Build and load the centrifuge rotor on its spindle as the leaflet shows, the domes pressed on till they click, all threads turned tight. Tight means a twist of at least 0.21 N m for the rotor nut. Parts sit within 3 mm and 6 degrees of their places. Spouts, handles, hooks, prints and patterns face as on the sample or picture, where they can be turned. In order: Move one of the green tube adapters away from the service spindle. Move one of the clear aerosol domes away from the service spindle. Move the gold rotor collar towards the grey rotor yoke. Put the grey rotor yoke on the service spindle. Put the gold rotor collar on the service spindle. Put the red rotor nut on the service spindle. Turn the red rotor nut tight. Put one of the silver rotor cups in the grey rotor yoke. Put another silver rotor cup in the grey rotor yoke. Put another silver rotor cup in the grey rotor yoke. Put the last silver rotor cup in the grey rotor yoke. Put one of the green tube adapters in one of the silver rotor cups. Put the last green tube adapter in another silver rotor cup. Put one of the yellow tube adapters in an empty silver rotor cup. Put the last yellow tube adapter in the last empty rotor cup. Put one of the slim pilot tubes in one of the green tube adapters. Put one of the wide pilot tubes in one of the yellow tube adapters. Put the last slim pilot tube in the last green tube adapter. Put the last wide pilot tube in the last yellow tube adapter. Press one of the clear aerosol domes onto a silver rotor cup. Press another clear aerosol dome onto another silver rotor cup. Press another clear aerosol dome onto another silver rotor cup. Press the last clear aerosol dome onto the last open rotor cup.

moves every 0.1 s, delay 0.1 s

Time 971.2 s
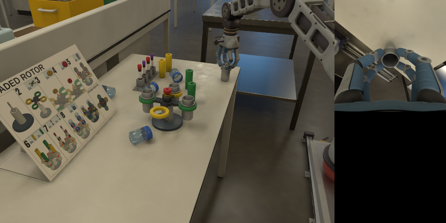C531 R572627568499600501456499590025t518480646i518521646m482521646r482479646e597538480

Rt500499500i500501500m500501500r500504500
Rt500502499i500495499m500496499r500504499
Rt500509496i500486495m500486495r500513495
Rt500512496i500482494m500482494r500516494
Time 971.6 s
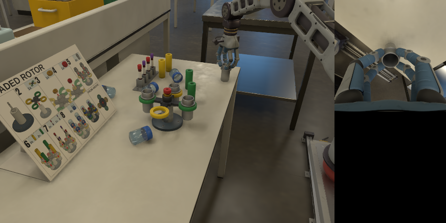C531 R572628568499600501456499590021t518481645i518518646m482519646r482481646e597538480

R500498500i500484494r500516494
R500490500m500486495
R499479498
R494467491
R487460482t500511496i500484493m500485494r500517493
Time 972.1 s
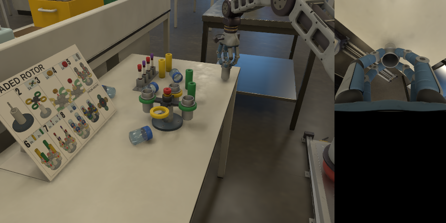C531 R571621567499600501456499590020t519482646i518518646m482518646r482482646e597533478

R481461473t500512495i500481492m500482493r500519492
R477465467t500514495i500479491m500480492r500522491
R475470463t499515494i500478490m500479491r500523490
R474474461t499514494
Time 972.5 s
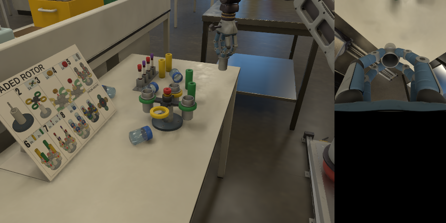C531 R562605555499600501456499590018t519483645i518517646m482518645r482482646e594518466

R473477460
R472479460
R471481459
R471483458
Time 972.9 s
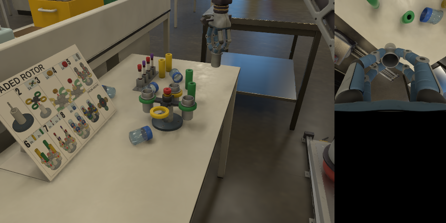C531 R550596537499600501456499590018t519483645i518517646m482518645r482482645e590506454

R471485457
R471486457
R471487457
R470489457
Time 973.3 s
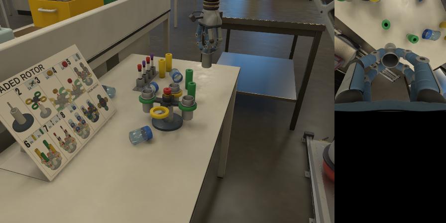C531 R537589519500600501456499590018t519483645i518517646m482518645r482482645e587498441

R470491457
R470492457
R470493457
R470495456
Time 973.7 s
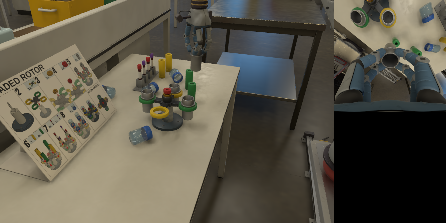C531 R523585500499600501456499590018t519483645i518517646m482518645r482482645e583494431

R470497456
R470498456
R470501456
R470504456
